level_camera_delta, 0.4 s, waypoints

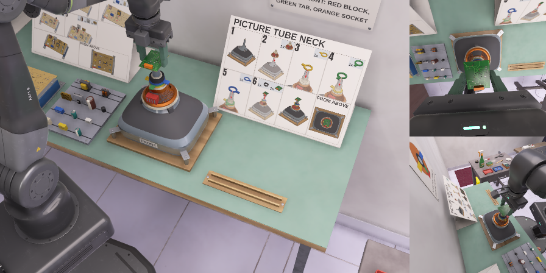R -171 832 936, 0 100 0, 91 0 -42, 55. Base. Camera 1878, -3 78 62, 100 4 0

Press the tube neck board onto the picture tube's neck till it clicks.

R499510499500500500490 B500500500
